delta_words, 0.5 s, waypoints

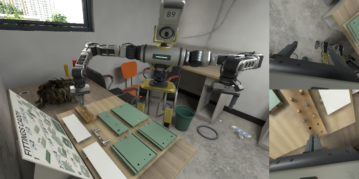R -317 477 751, 0 100 0, -89 0 -46, 5. L 455 342 594, 0 100 0, -97 0 24, 110. Base. Camera 533, 3 43 90, 100 -6 0

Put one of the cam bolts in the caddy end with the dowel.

R right 14 up 47 near 24 ccw 4 tipleft 3 close 4 B500500500
